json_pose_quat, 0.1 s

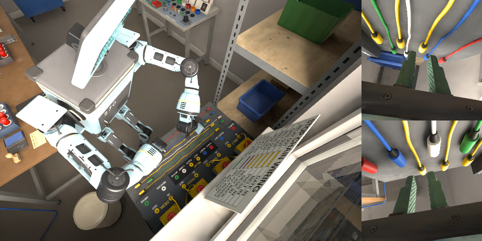R 332 -231 39, -29 -71 -64, 92 -38 1, 20. L 532 219 43, 31 70 -64, -92 40 0, 20. Base. Camera 645 -311 983, -23 44 -87, 90 44 -1
{"right": {"position": [0.332, -0.231, 0.039], "rotation": [0.237, 0.754, 0.503, -0.350], "gripper": 0.020}, "left": {"position": [0.532, 0.219, 0.043], "rotation": [0.355, -0.495, 0.759, 0.231], "gripper": 0.020}, "base": [0.000, 0.000, 0.000]}

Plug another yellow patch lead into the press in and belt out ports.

{"right": {"position": [0.329, -0.240, 0.035], "rotation": [0.235, 0.756, 0.500, -0.351]}, "left": {"position": [0.536, 0.227, 0.038], "rotation": [0.354, -0.494, 0.759, 0.235]}}
